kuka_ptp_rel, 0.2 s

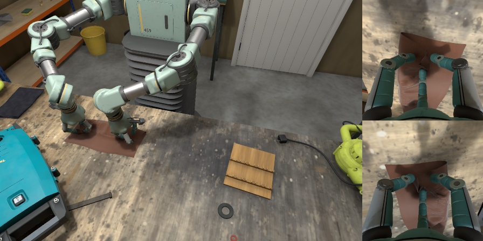R joints 87 28 -106 77 -118 100 51, 544 -210 26, -14 -12 -98, -83 55 5, 37, tips 0 -28 147, 23 13 146, -22 13 146. L joints 86 4 -105 65 -113 100 70, 527 12 26, -15 10 -98, 77 64 -6, 37, tips 0 27 147, 23 -13 147, -22 -13 146. Torso joints 308. Base. Camera 1035 388 787, -64 -18 -74, -28 96 1

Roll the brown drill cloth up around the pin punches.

R: PTP_REL {A1 0.55, A2 -0.78, A3 -0.04, A4 -3.06, A5 0.43, A6 -0.44, A7 -3.63}
R: GRIP(53.5)
L: PTP_REL {A1 0.68, A2 0.19, A3 -0.39, A4 -1.83, A5 0.08, A6 -0.39, A7 -3.31}
L: GRIP(53.1)
